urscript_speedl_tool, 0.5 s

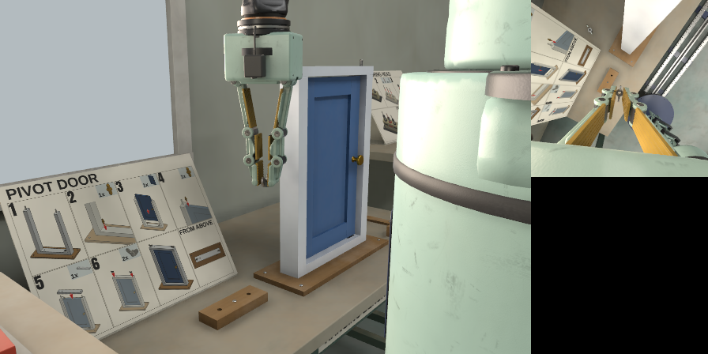R -2 181 819, 0 100 0, 95 0 -30, 16. Base. Camera 455, 0 23 97, 100 1 0

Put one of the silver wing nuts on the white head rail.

speedl(in_tool([0.059, 0.004, -0.178, 0.01, 0.01, -0.54]), a=5)
rq_move(254)
set_base([0.000, 0.000, 0.000])
